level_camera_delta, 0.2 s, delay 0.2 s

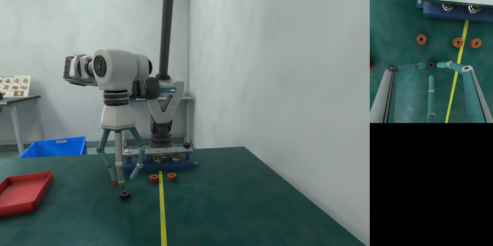R -163 273 485, 0 100 1, 95 0 -31, 37, tips 0 -25 199, 22 12 199, -22 12 199. Base. Camera 329, 0 24 97, 100 0 0

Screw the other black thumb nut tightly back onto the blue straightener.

R498510498499481501499i500500500m500500500 B500500500
